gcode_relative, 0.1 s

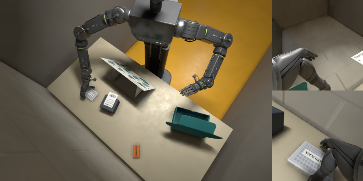R 490 -421 19, 14 21 -97, 95 -29 7, 81, tips 13 -24 96, 18 102 96, 3 103 97, -11 103 94, -24 98 78. L 356 284 280, 64 -69 -34, -32 17 -93, 81, tips 12 10 103, 18 -88 105, 3 -89 106, -10 -90 103, -24 -88 86. Base. Camera 759 168 1264, -31 -16 -94, -32 94 -6

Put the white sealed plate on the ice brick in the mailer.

G4 P0
